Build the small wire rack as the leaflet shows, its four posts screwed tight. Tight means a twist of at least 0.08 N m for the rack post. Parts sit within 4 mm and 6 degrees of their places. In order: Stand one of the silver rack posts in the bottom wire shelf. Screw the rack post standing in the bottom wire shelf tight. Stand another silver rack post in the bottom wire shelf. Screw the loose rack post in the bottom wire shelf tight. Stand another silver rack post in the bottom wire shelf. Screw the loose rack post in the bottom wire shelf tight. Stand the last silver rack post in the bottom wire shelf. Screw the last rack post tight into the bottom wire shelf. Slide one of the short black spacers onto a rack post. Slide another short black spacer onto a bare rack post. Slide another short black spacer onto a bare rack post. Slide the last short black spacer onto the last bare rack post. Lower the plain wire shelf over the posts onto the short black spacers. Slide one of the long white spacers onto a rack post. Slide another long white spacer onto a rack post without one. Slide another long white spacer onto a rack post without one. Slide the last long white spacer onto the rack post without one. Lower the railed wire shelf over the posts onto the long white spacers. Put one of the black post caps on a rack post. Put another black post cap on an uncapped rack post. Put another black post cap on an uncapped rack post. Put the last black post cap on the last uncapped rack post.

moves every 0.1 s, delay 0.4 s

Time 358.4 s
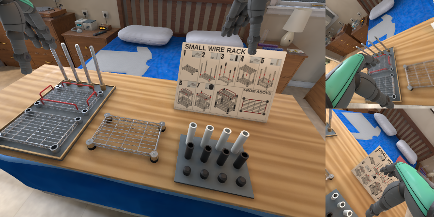C543 R540531340500600500483500599096t515488623i521606624m504606625r487607622l472604602e606528279 L433534325501600500516500401096t515512623i521394624m504394625r487393622l472396602e379526250 E491535

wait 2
Li501500500r500511501l500502501
Li502500500m501500500r500542494l502524507
Li502500500m502500500r502563467l506554496
Lr503550448l507560468
Ll505537455
Ll501511465
Ll500500486
Lr500499495l500499494
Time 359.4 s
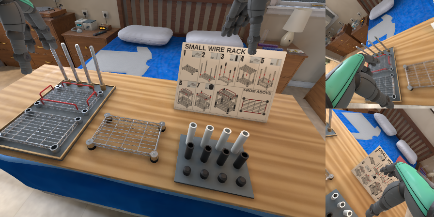C543 R540531341500600500483500599096t515488623i521606624m504606625r487607622l472604602e606528279 L433534325501600500516500401096t515512623i523395624m505394625r488439613l474424609e379526250 E491535

Rt507504501i500503499m500501500
Rt537527501i501509496m500509499r500504499 Lr500500498
Rt558557487i503525486m500522495r499513495l497504497 Lr500500499
Rt549581466i505530479m500538483r497528485l494509493
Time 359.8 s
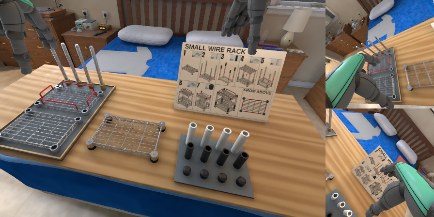C543 R540531341500600500483500599096t515488623i521606624m504606625r487607622l472604602e606528279 L433534325501600500516500401096t515512623i523394624m506394625r490461570l478462563e379526250 E491535

Rt509586453i504527478m500535479r496530480l490516486
Rt485560464r496521484l491516485
Ri501505495l495508492
Ri499500500m501500500r499502498l498502497
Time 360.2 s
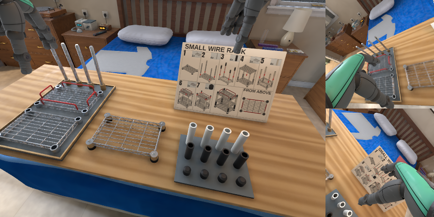C543 R540531341500600500483500599088t554513623i522616620m504617624r487612620l471605602e606528279 L433534325501600500516500401096t515512623i523394624m506394625r490460567l479461560e379526250 E491535

Rt496494505i493477517m500474518r500489509l499499501
Rt492479512i490443525m500427519r502450521l502477513
Rt483465511i494422518m501401483r506410498l510438506
Rt471457501i498440504m502425453r507416459l515425476
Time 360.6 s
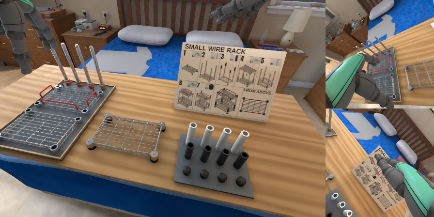C543 R540531341500600500483500599031t563599577i526639603m504652604r483642600l462620590e606528279 L433534325501600500516500401096t515512623i523394624m506394625r490460566l479461560e379526250 E491535

Rt473464494i500472497m502468455r505453450l511450456
Rt482478494
Rt490489497i500498499m500499494l503499486
Rt496498497r500500495l501500496
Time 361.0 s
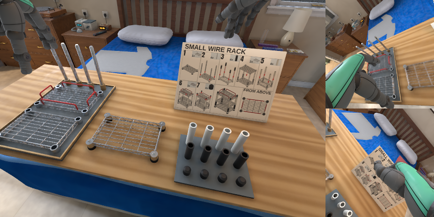C543 R540531341500600500483500599000t550582588i516582629m504576620r485587620l466589605e606528279 L433534325501600500516500401096t515512623i523394624m506394625r490460566l479461560e379526250 E491535

Rt499499498m500500499 B500502498
Rt499500498 B499507491
B498515481
R498499499i500502501 L498500499 B497524471
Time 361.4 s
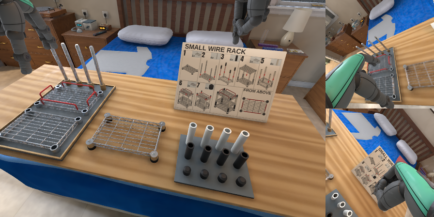C543 R540531341500600500483500599000t524545583i517550625m506544575r490540570l477538562e606528279 L433534325501600500516500401096t515512623i523394624m506394625r490460566l479461560e379526250 E491535

Rt499501499i500502501 B497531463
B496538454
B496544447
B496549440
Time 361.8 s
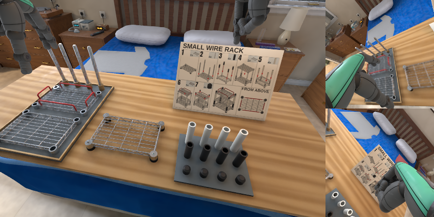C543 R540531340500600500483500599000t522543581i517546624m506544574r490540567l478538560e605528279 L433534325500600500516500401096t515512623i523394624m506394625r490460566l479461560e378526250 E491535

B496553434
B495557429
B495560427
B496562425
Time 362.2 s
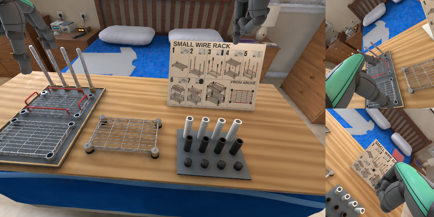C543 R540531341500600500483500599000t521544581i518548625m506544574r490540567l478538560e606528279 L433534325501600500516500401096t515512623i523394624m506394625r490460566l479461560e378526250 E491535

B496562424
B496561425
B495559427
B495557431
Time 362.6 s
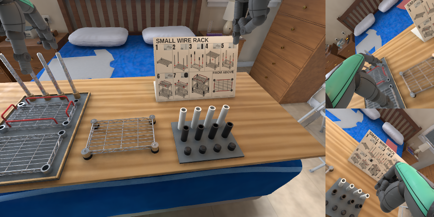C543 R540531341500600500483500599000t521544581i518548625m506544574r490540567l478538560e606528279 L433534325501600500516500401096t515512623i523394624m506394625r490460566l479461560e378526251 E491535

B495553435
B496549441
B496543447
B497537455
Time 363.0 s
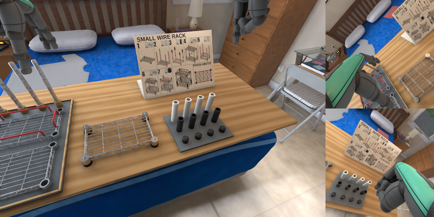C543 R540531341500600500483500599000t521544581i518548625m506544574r490540567l478538560e606528279 L433534325501600500516500401096t515512623i523394624m506394625r490460566l479461560e379526251 E491535

B497529463
B498522473
B498514482
B499507492
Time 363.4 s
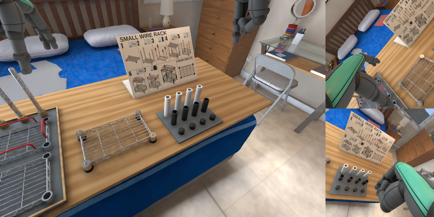C543 R540531341500600500483500599000t521544581i518548625m506544574r490540567l478538560e607528279 L433534325501600500516500401096t515512623i523394624m506394625r490460566l479461560e379526251 E491535

hold
hold
hold
hold
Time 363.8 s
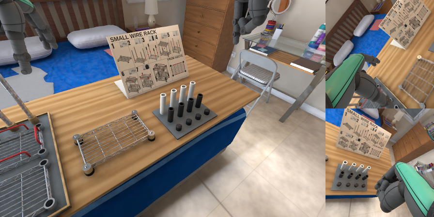C543 R540531341500600500483500599000t521544581i518548625m506544574r490540567l478538560e607528279 L433534325501600500516500401096t515512623i523394624m506394625r490460566l479461560e379526251 E491535

hold
hold
hold
hold
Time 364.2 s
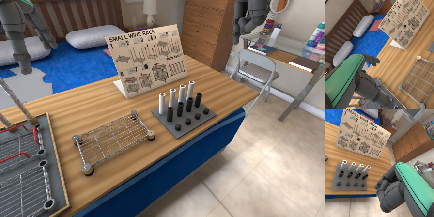C543 R540531341500600500483500599000t521544581i518548625m506544574r490540567l478538560e606528279 L433534325501600500516500401096t515512623i523394624m506394625r490460566l479461560e378526250 E491535

E506502
E526507
E549513
E563517
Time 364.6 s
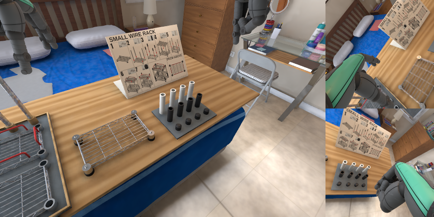C543 R540531341500600500483500599000t521544581i518548625m506544574r490540567l478538560e606528279 L433534325501600500516500401096t515512623i523394624m506394625r490460566l479461560e379526250 E491535

E554515
hold
hold
hold
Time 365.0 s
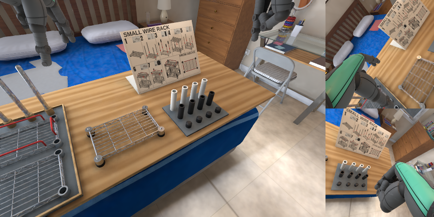C545 R553530335500600500494500600000t521544581i518548625m506544574r490540567l478538560e611527267 L444533331501600500505500400096t515512623i523394624m506394625r490460566l479461560e382525263 E497537

hold
hold
hold
R499501500 L499500500i501502501
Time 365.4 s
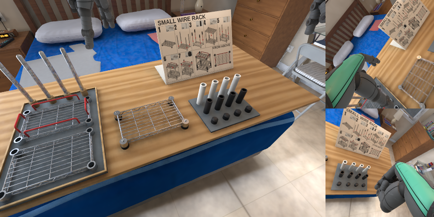C547 R568529326500600500509500600000t521544581i518548625m506544574r490540567l478538560e616526250 L461532338501600500491500400096t515512623i523394624m506394625r490460566l479461560e389524280 E506539

R493506501501498500500 L495500504500498500500t500494501i500509501m500506500
R486513503502496501500 L489500508500496500500t500489501i500514501m500512500
R476522505503494501500 L482500514500494500500t500488501i500512500m500512500
R469530506504492501500 L477501518500493500500t500487500i500510500m500512500
R463535507505490501500 L472504523500491500500t500488500i500511500m500512500
R461537508505489502500 L468507525500490500500t500487500i500511500m500512500
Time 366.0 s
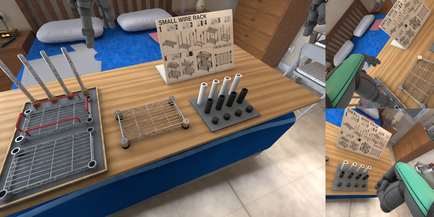C547 R567531326500600501507499600000t521544581i518548625m506544574r490540566l478538560e616527250 L460532339501600500492500400094t515509624i523401626m506397625r490460566l479461560e389524281 E506539

R461538508505489502500 L467509526500489501500t500487500i500511500m500512500
R461538508505490502500 L467511526500488501500t500489500i500512500m500512500
R461538508506490502500 L468513526500488501500t500490500i500505500m500511500
R460538508506490502500 L468515525501489500500t500497500i500505500m500505500
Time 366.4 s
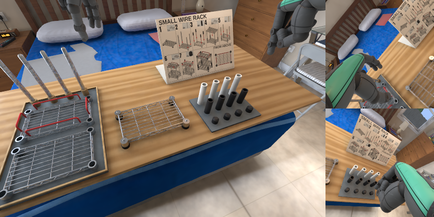C547 R554543329498600506496494600000t521544581i518548625m506544574r490540566l478538560e616531251 L450533347501600500503500400062t515492624i523417626m506414625r490460566l479461560e388525279 E506539

R460538507505489502500 L469516525501489500500t500497500m500504500e498502498
R460538507505489501500 L469517525501489500500t500501500i500502500m500501500
R461538508506489501500 L469517524500489501500t500491499i500505499m500505499r500500499l500500499
R462539508506490502500 L469518524500489501500t500498500i500501500m501500500r499500500l501500500
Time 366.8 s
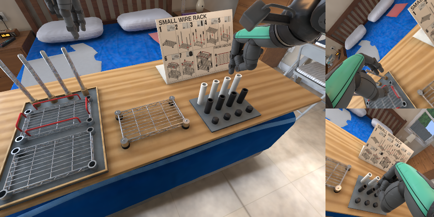C547 R538558332494599513481486597000t521544581i518548625m506544574r490540566l478538560e614537255 L436538358500600499519499402035t515479624i523428626m506428625r490460566l479461560e387527279 E506539

R462539509505490502500 L469517525501489501500t500494499i500503499m500503499r500500499l500500499
R461539508505490502500 L469518525501489500500t500502500i500498500m500498500r500500501l500500501
R461538508506489502500 L470517524501489500500
R461538508506489502500 L470517523500489500500
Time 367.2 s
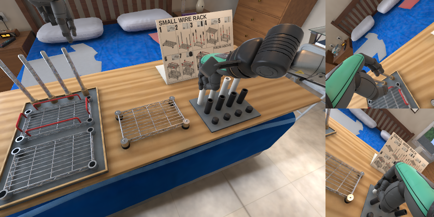C547 R521574336490598518467479592000t521544581i518548625m506544574r490540566l478538560e609545261 L424545368500600499534499406027t515475624i523432625m506432625r490460566l479461559e387528279 E506539

R462538509505489502500 L474514521500490501500
R462538508505490501500 L478512517500492501500r500500499
R465536508505491501500 L485509513501494501500l500500499
R468531507505492502500 L489506508501496500500
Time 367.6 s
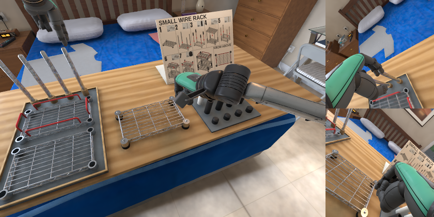C547 R505590339484596523454472584000t521544581i518548625m506544574r490540566l478538560e601554267 L411552378500600500548500412029t515475624i523431625m506431625r490460567l478461560e389531281 E506539

R476524506504493501500 L494503504
R484517504503495501500
R493508503
hold
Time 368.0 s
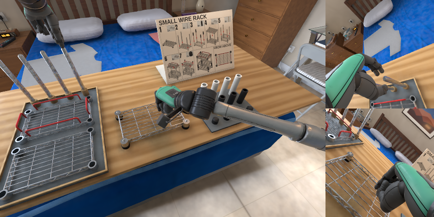C547 R490605342479594527444466575000t521544581i518548625m506544574r490540566l478538560e591563271 L403557385500600500557500418030t515476624i523431625m506430625r490460566l478461560e393531285 E506539

hold
hold
hold
R500500499
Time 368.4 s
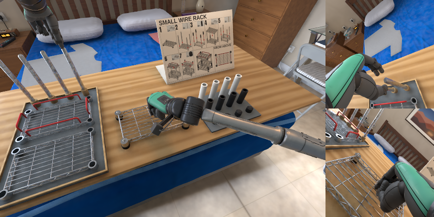C547 R484611344476593528440463571000t521544581i518548625m506544574r490540566l478538560e585567273 L402558386500600500558500418030t515476624i523431625m506430625r490460566l478461559e394532285 E506539

R497502498
R495505497
R496507498
R498507499
R500507500
R500509499
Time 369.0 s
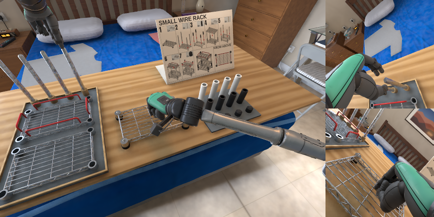C547 R483611343476593528440463571000t521544581i518548625m506544574r490540566l478538560e585568273 L402558386500600500558500418030t515476624i523431625m506430625r490460566l478461559e394532285 E506539

R501511500
R501512500
R501513500
R501514500
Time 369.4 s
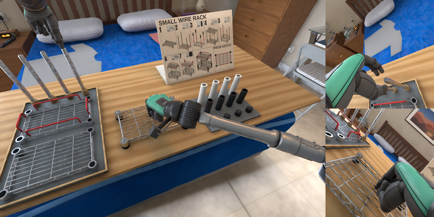C547 R482613343475592529440462570000t521544581i517548625m506544574r490540566l478538560e584569273 L402557386500600500558500418030t515476624i523431625m506430625r490460566l478461559e393532286 E506539

R501515500i500499499
Ri500498499
hold
hold
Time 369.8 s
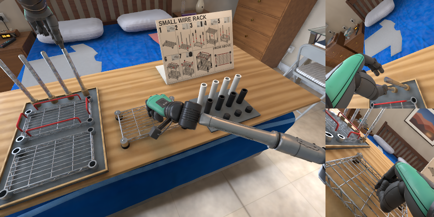C547 R482613344474592530440461570000t521544581i517549625m506544574r490540566l478538560e584570273 L402557386500600500558500418030t515476624i523431625m506430625r490460566l478461559e393532286 E506539

R501516501i500496499
hold
Ri500496499
Ri500496498
Ri501495498
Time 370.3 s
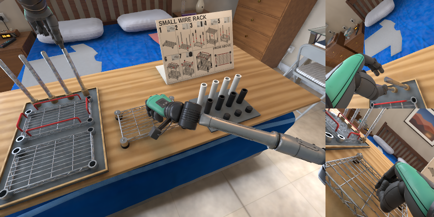C547 R482613344474592530441460570000t521544581i517550625m506544574r490540566l478538560e584570273 L402557386500600500558500418030t515476624i523431625m506430625r490460566l478461559e393532286 E506539

hold
R502516500 L500503503t500498500i500502500m500502500
L500510505t500497500i500501500m500501500
Ri501494498 L501519506t500499500i500501500m500501500e500503500
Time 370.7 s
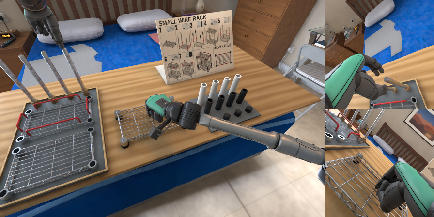C547 R482613344474592530441460570000t521544581i517550625m506544574r490540566l478538560e584570273 L402557386500600500558500418030t515476624i523431625m506430625r490460566l478461559e393532286 E506539

L501524505t500498500i500501500m500501500
Ri501493498 L500522504t500495499i500503499m500503499r500499498l501499498
L499514502t500499500i501500500m501500500r500500501l501500500
Lt500502501i500500501m500500501r500500501
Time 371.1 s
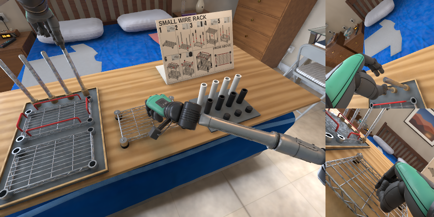C547 R482613344474592530441460570000t521544581i517550625m506544574r490540566l478538560e584570273 L402560387500600500558500418027t515474624i523432625m506432625r490460566l478461559e394532286 E506539

Ri501492497 L500501502t500503501i500499501
Ri501491497 Lt500499500i500502500m500502500
Lt500494500i500506500m500505500
Lm500505500
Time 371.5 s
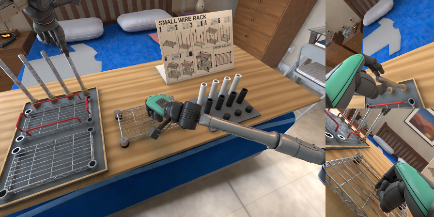C547 R482613343474592530441460570000t521544581i517550625m506544574r490540566l478538560e584570273 L402566387500600500558500418023t515471624i524433625m507433625r490460565l479461559e393534286 E506539

Ri501491497 Lt500496500i500506500m500505500
Lt500495500i500506500m500505500
Li500506500m500505500
Ri501492497 Lt499500500i500506500m500503500
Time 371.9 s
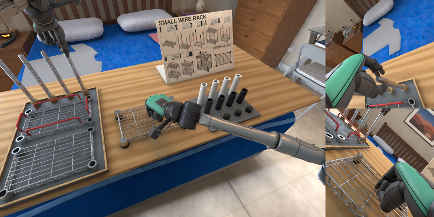C547 R482613344474592530441460570000t521544581i517549625m506544574r490540566l478538560e584570273 L402566387500600500558500418018t515470624i524436626m506436625r490460566l479461559e393534286 E506539

Li500507499m500500499
Lt500494499i499502499m500503499
Lt501489497i499501499m500504498r500500497l500500498
Lt502492498i499500499
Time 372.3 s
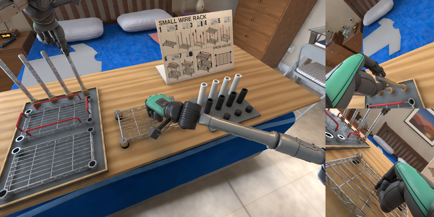C547 R482613344474592530441460570000t521544580i517547624m506544574r490540566l478538560e584570273 L402566387500600500558500418010t515467625i524443626m506440626r490460566l479461559e393534286 E506539

Lr500500497l500500497
Lr500500497
Lt500494498r500499498l500499498
hold
